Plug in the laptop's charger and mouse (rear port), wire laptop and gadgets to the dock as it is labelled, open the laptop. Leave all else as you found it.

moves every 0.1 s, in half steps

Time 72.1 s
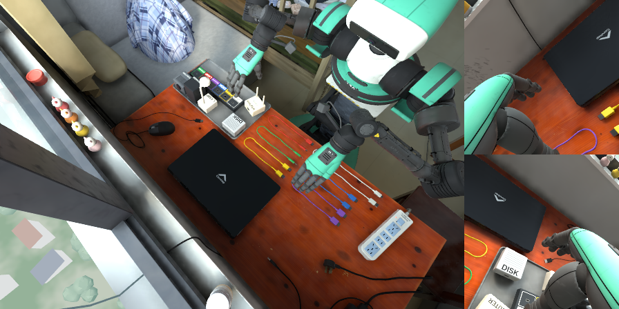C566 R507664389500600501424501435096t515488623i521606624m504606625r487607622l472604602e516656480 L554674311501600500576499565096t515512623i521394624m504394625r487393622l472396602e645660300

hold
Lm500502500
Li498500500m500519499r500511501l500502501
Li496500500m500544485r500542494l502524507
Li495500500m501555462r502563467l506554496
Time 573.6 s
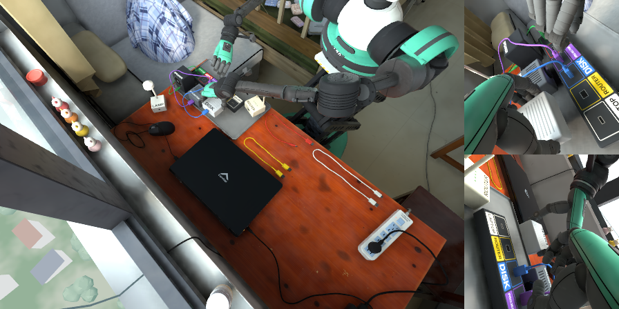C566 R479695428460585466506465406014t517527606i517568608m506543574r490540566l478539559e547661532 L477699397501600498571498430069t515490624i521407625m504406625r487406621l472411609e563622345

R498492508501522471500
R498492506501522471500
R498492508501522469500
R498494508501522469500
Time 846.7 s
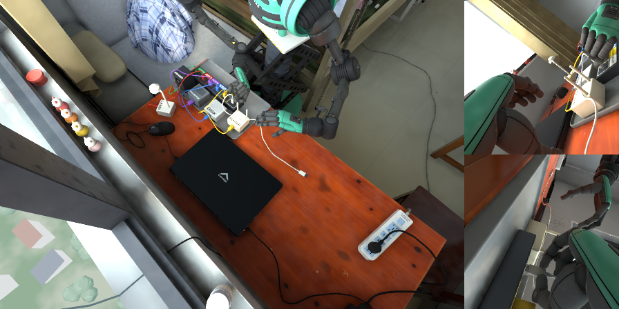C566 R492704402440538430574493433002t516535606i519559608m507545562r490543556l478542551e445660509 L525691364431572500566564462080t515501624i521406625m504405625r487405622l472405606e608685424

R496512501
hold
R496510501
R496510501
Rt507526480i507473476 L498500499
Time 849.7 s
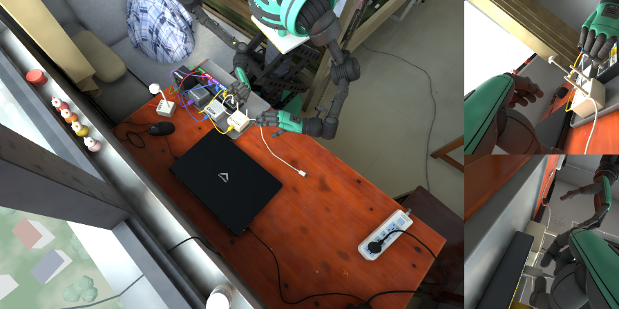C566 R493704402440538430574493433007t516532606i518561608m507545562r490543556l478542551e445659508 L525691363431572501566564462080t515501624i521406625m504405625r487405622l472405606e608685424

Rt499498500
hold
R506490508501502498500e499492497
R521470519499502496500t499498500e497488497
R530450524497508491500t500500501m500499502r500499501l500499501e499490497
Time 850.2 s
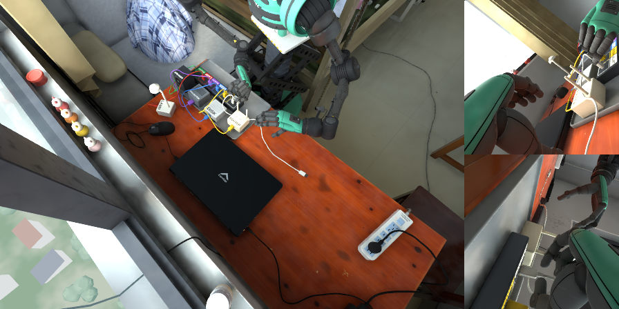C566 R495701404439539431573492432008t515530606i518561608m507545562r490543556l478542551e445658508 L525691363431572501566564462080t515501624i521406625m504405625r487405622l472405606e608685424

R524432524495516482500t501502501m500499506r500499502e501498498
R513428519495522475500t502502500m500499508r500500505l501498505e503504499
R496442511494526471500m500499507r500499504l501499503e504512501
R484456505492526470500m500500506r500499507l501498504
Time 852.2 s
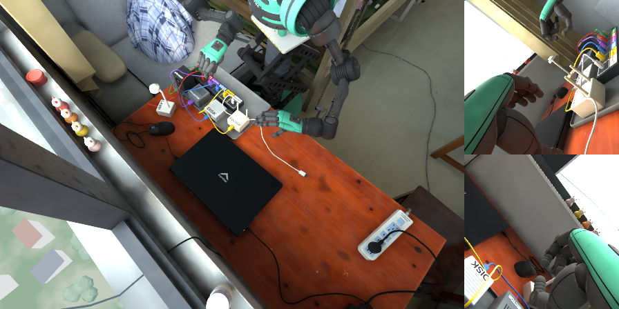C566 R470676410460586468464453419006t517532606i518562608m507544574r490541566l478539560e450672512 L525691363431572501566564462080t515501624i521406625m504405625r487405622l472405606e608685424

R467498504492524470500
R467498504494526471500
R470498503494526471500
R470500503494526473500e508506496
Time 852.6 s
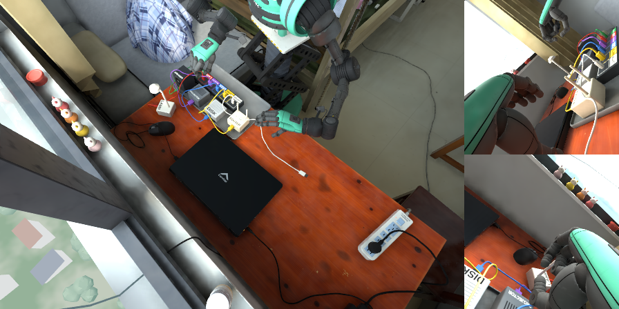C566 R463675411476592470438462431006t517532606i518561608m507544574r490541566l478539560e453675512 L525691363431572500566564462080t515501624i521406625m504405625r487405622l472405606e608685424

R469502505494526473500
R469500507494526473500
R469502507494526471500
R469502505494526471500
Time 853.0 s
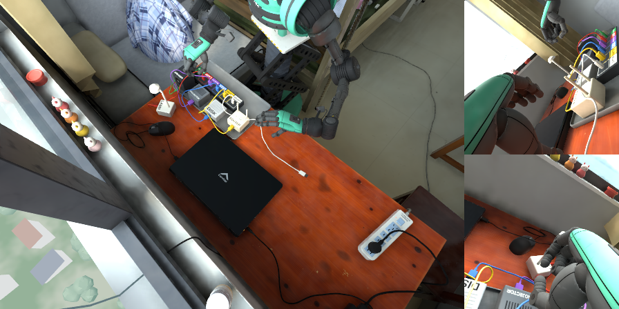C566 R456676412490595470420474446006t517532606i518562608m507544574r490541566l478539560e455677511 L525691363431572501566564462080t515501624i521406625m504405625r487405622l472405606e608685424

R469502505494524471500e506504495
R469500505494524473500e489490501
R469500507492526472500e477476506
R471500506493524475500e474472509
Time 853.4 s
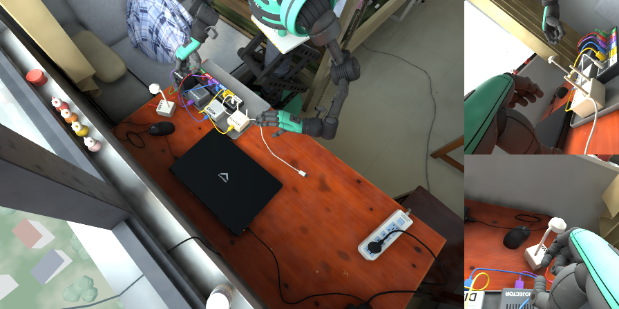C566 R451676412502594467409489461006t517532606i518562608m507544574r490541566l478539560e454675511 L525691363431572501566564462080t515501624i521406625m504405625r487405622l472405606e608685424

R477500506496518480500e477474507
R487500502498510487500e482482505
hold
hold
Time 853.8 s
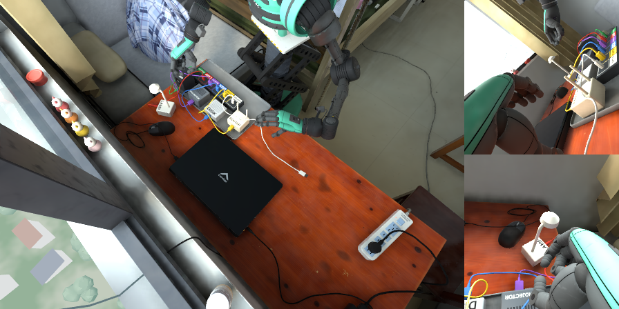C566 R447677413511593464404500472006t517532606i518562608m507544574r490541566l478539560e450672512 L525691363431572501566564462080t515501624i521406625m504405625r487405622l472405606e608685424

hold
hold
B500501501
B500505507
R500500500 B500514520
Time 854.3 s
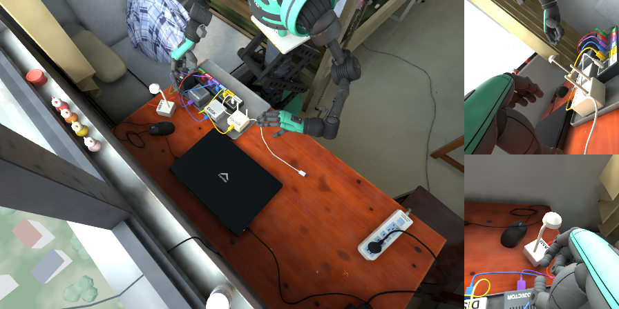C566 R449676411511593464405500470006t517532606i518562608m507544574r490541566l478539560e450672511 L527691363431572499567564463080t515501624i521406625m504405625r487405622l472405606e608685424

B499525535
B498536548
B497543558
B496549566
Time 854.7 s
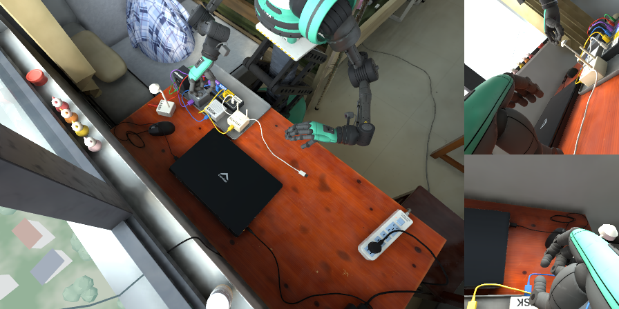C566 R472677384517593466410500456006t517532606i518562608m507544574r490541566l478539560e457672487 L557691348432572489572564473080t515501624i521406625m504405625r487405622l472405606e625685422

B495551571
B495552573
B496551572
B497548567
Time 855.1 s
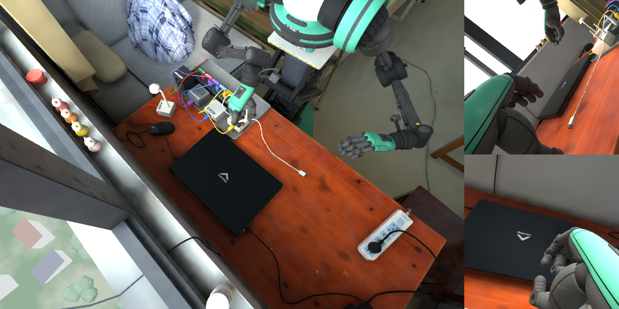C566 R511677354523593471421500438006t517532606i518561608m507544574r490541566l478539560e475672451 L602691336435572475576564489080t515501624i521406625m504405625r487405622l472405606e653685423

B497542558
B498534548
B499525535
B499515521
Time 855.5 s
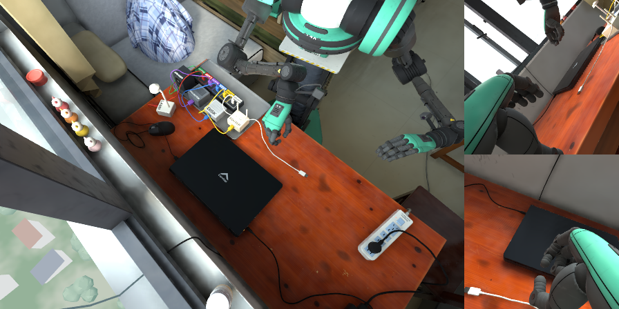C566 R538676340526593474430500429006t517532606i518561608m507544574r490541566l478539560e491672429 L630691334439572467576565499080t515501624i521406625m504405625r487405622l472405606e672685427

hold
hold
hold
hold
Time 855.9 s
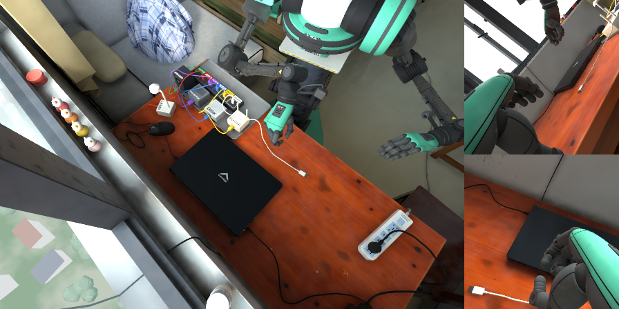C566 R538676340527593474430500429006t517532606i518562608m507544574r490541566l478539560e493672428 L630691334439572467577564499080t515501624i521406625m504405625r487405622l472405606e673685427

hold
hold
hold
hold
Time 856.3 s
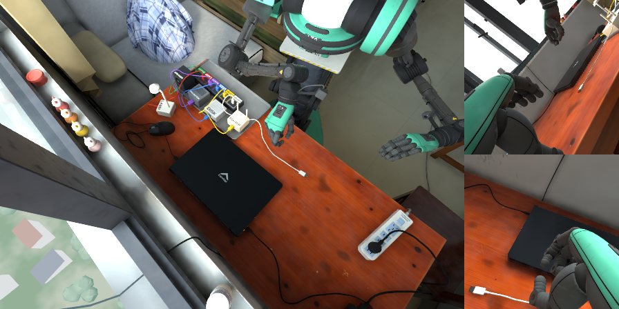C566 R539677340527593474430500428006t517532606i518562608m507544574r490541566l478539560e493672428 L631691334439572467577564499080t515501624i521406625m504405625r487405622l472405606e673685427

hold
hold
R511512491500492500500t500499500i500502499
R523526480500482500500t500493501i499507500
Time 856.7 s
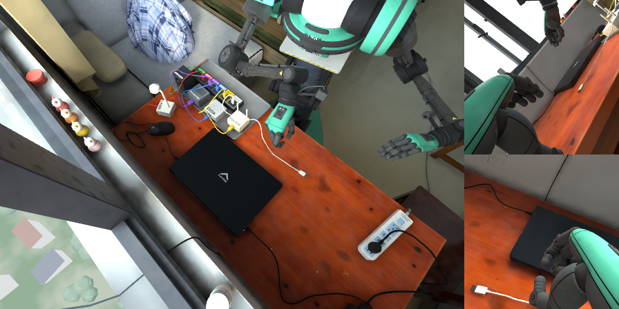C566 R540677339527593474432500427006t517532606i518562608m507544574r490541566l478539560e493672428 L631691334439572467577564499080t515501624i521406625m504405625r487405622l472405606e673685427

R533544468500474500500t500492502i499508500
R539556462500470500500t500494501
R539568462500470500500t500498500
R538576466498472499500t500499499
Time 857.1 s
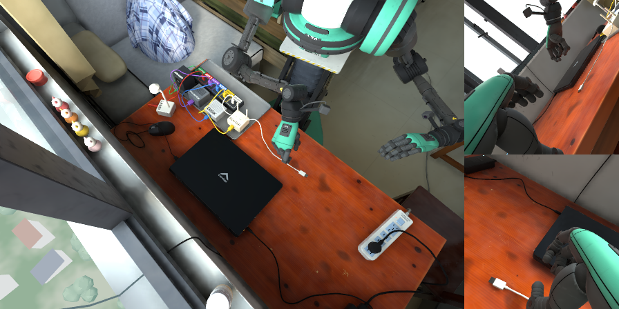C566 R548689332532593481448500415017t517525607i517570608m507544574r490541566l478539560e497674427 L631691334439572467577564499080t515501624i521406625m504405625r487405622l472405606e673685427

R533584468498476499500e516514503
R527584473498478499500e516512501
R521568479500484500500e515510500
R517550486500488500500e513508500
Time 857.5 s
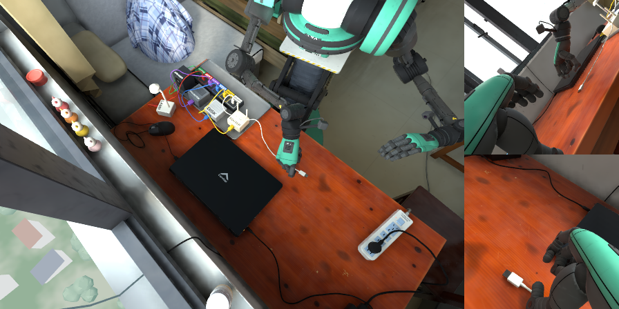C566 R554705327534593486462500408018t517524607i517570608m507544574r490541566l478539560e500676427 L631691334439572467577564499080t515501624i521406625m504405625r487405622l472405606e673685427

R509526492
R503508497498498499500
hold
hold
hold
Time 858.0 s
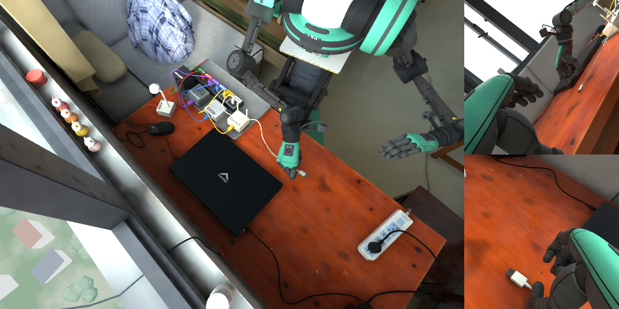C566 R555709326535593487465500406018t517524607i517570608m507544574r490541566l478539560e501677427 L631691334439572467577564499080t515501624i521406625m504405625r487405622l472405606e673685427

hold
R506506502500508500500
R514514502500518500500
R525524501500526500500
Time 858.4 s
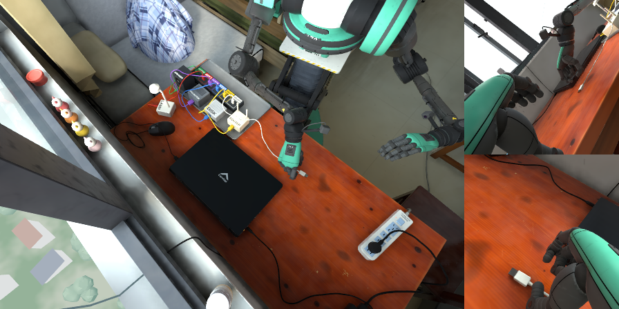C566 R557711326534593484457500410018t517524607i517570608m507544574r490541566l478539560e503678427 L631691334439572467577564499080t515501624i521406625m504405625r487405622l472405606e673685427

R527530502500530500500
R520534502500524500500e525504493
R510532501500516500500e507492490
R503526499e500494494
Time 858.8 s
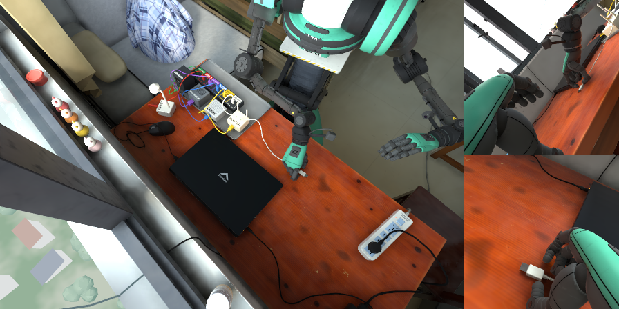C566 R561718326531593479443500418018t517524607i517570608m507544574r490541566l478539560e508679426 L631691334439572467577564499080t515501624i521406625m504405625r487405622l472405606e673685427

R500520500e501500498
R500514500
R500514500
R500514500
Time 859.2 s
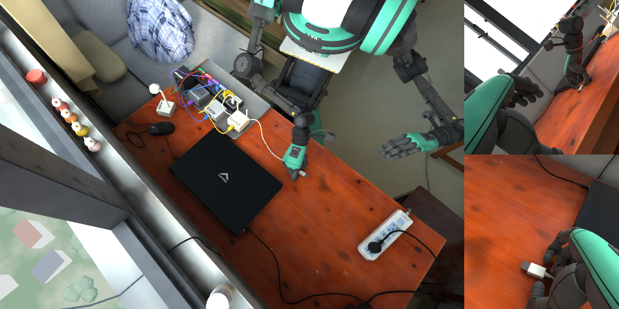C566 R561719326532592478444500417018t517524605i517570607m507544574r490541566l478539560e508679426 L631691334439572467577564499080t515501624i521406625m504405625r487405622l472405606e673685427

R500516500t499500501
Ri500499501
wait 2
R500512500t499500502
R498508499
hold
R498508499
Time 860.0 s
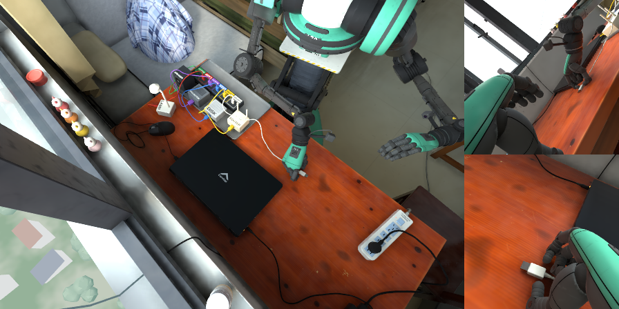C566 R561718326532592479444500417017t517524606i517569608m507544574r490541566l478539560e508679425 L631691334439572467577564499080t515501624i521406625m504405625r487405622l472405606e673685427

R498510499
R498512499
R498514499
R498516499t498500502i499501501
R498518499
R498520499
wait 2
R498516499i499502501
R498514499
R498512499
hold
R498514499499498502500
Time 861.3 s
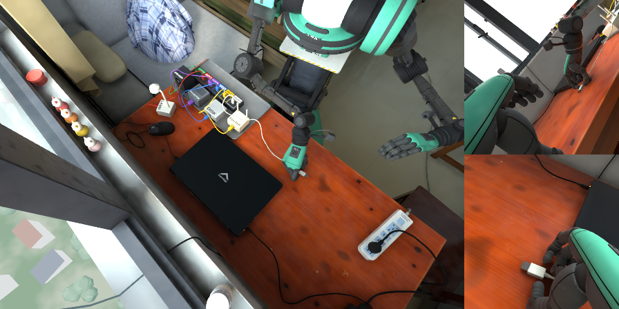C566 R561718326532592479444500417017t517524607i517569608m507544574r490541566l478539560e508679425 L631691334439572467577564499080t515501624i521406625m504405625r487405622l472405606e673685427

R498518499t498500501
hold
R496520499i500501500
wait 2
R496516499
R496514499
R496512499
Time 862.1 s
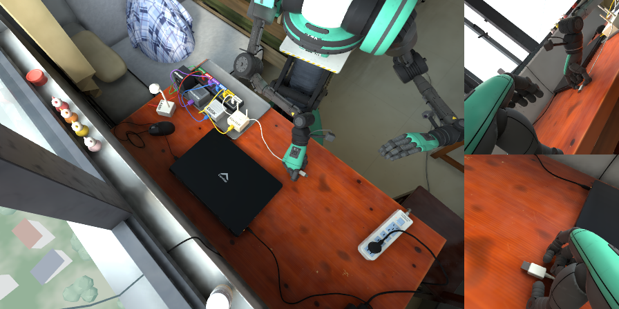C566 R561718326532592479444500417018t517524606i517570607m507544574r490541566l478539560e508679426 L631691334439572467577564499080t515501624i521406625m504405625r487405622l472405606e673685427

Rt498500502
R496514499
R498516499
R498520499
Rt498500502
hold
Ri500500501
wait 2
R498516499502500501500t500504501i500495500
R497512501
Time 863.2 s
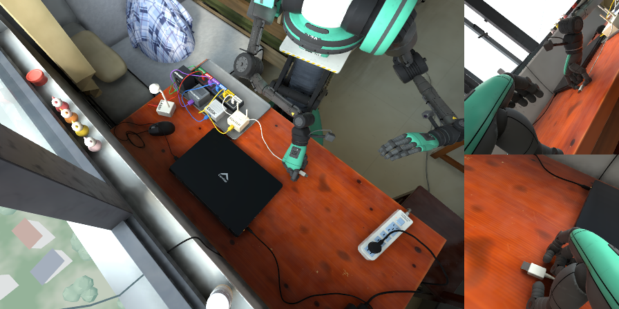C566 R561718326532592479444500417018t517524606i517570608m507544574r490541566l478539560e508679426 L631691334439572467577564499080t515501624i521406625m504405625r487405622l472405606e673685427

R497506501503498499500t500504500i500495500
R498502499i501495500
R498500499t500503500i501495500
Rt500502500i500495500
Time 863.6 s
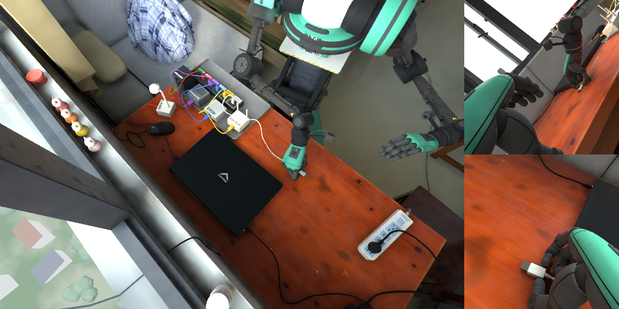C566 R561718326533592480445502416010t517528606i518562608m507544574r490541566l478539560e508679426 L631691334439572467577564499080t515501624i521406625m504405625r487405622l472405606e673685427

Rt500503500i500495500
R500500500t500503500i500495500
Rt500504500i501495500
Rt500502499i500498499
